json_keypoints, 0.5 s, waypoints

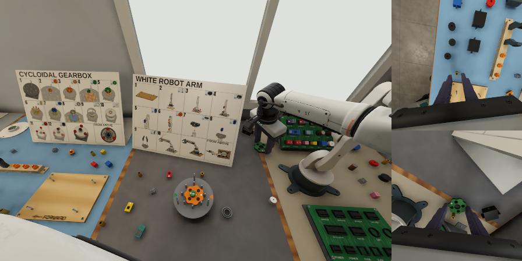R 623 -118 20, 16 -20 -97, 77 64 0, 55. L 116 621 69, 0 0 -100, 84 54 0, 28. Base. Head 18 44. Camera 148 25 493, 69 22 -69, 31 -95 0
{"right": {"points": [603.1, -94.4, 135.8, 593.5, -142.4, 19.9, 651.7, -94.4, 19.8]}, "left": {"points": [115.9, 620.9, 188.9, 136.2, 634.3, 68.9, 95.6, 608.0, 68.9]}, "base": [0.0, 0.0, 0.000], "head": [0.313, 0.760]}

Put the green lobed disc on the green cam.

{"right": {"points": [608.6, -94.6, 167.7, 601.7, -141.9, 52.9, 652.3, -100.3, 51.4]}, "base": [-0.1, 0.0, 0.000], "head": [0.311, 0.760]}
